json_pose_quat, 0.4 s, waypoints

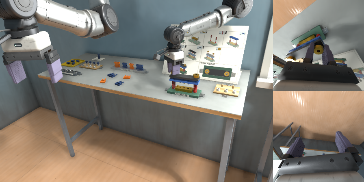R 546 -257 1118, 0 0 -100, 0 -100 0, 94. L 29 79 912, -1 0 -100, -86 -51 0, 27. Base. Camera 968 80 1304, -87 -18 -47, -16 98 -8
{"right": {"position": [0.546, -0.257, 1.118], "rotation": [0.000, 1.000, 0.000, 0.000], "gripper": 0.094}, "left": {"position": [0.029, 0.079, 0.912], "rotation": [0.000, 0.869, -0.495, -0.003], "gripper": 0.027}, "base": [0.000, 0.000, 0.000]}

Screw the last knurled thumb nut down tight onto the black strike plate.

{"right": {"position": [0.547, -0.257, 1.118]}, "left": {"position": [0.029, 0.078, 0.914], "rotation": [0.001, 0.570, -0.822, 0.001], "gripper": 0.000}}
